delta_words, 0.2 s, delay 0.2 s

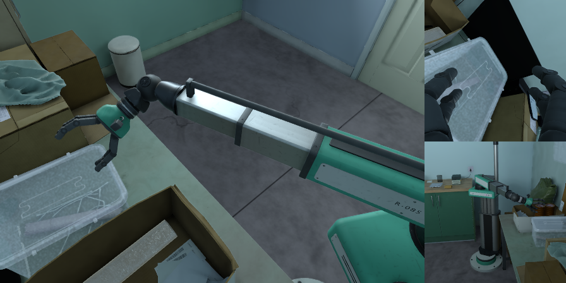R -347 585 455, -74 38 -56, -58 -78 23, 110, tips 19 -63 147, 18 63 147, -18 63 147, -18 -63 147. Camera 931, 0 77 64, 100 0 0

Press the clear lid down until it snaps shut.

R left 41 down 41 near 28 tipnear 9 cw 9 tipright 21 close 1t500501500i500500500m500500500r500500500
